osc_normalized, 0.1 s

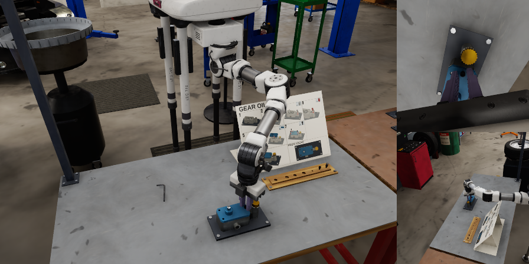R 837 -209 82, -1 1 -100, 92 39 -1, 17. Base. Camera 1452 -618 872, -78 31 -55, 39 92 -3

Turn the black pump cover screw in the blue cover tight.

[0.000, 0.000, 0.000, 0.002, -0.002, 0.352, 0.70, 0.000, 0.000, 0.000]
